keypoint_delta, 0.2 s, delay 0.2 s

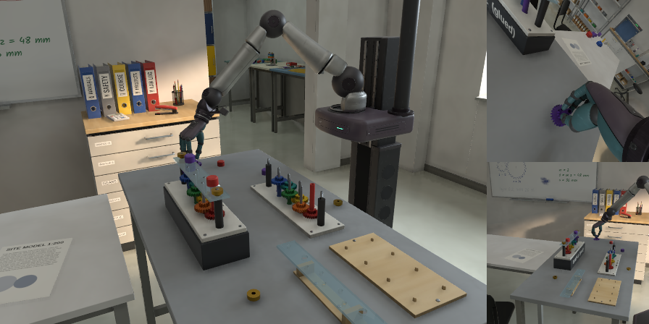R -201 459 1362, 0 100 0, -72 0 -70, 6, tips 15 37 124, 21 57 125, 4 58 126, -12 52 122, -28 54 110. Base. Camera 532, -1 34 94, 100 4 0

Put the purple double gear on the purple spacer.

R500500500496500497504500504t500507498i499496499m500497498r500501500l500500500 B488603501
